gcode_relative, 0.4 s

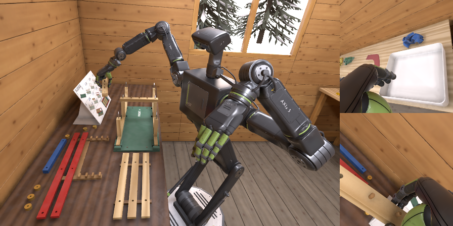R 412 -525 323, -1 -1 -100, 97 -26 0, 27, tips 16 24 124, 24 67 126, 6 67 126, -10 43 56, -22 42 51. L 361 402 488, 1 0 -100, -99 -17 -1, 96, tips 15 12 123, 21 -106 124, 4 -106 125, -13 -107 122, -28 -104 102. Base. Camera 706 720 831, -47 -74 -48, -86 50 7

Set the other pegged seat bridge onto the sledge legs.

T1 G91 G1 X-0.3 Y0.1 Z0.1 A0.0 B0.0 C0.0 S13.0
T2 G91 G1 X-0.2 Y0.2 Z0.0
M100 (base) 0.1 27.5 0.5
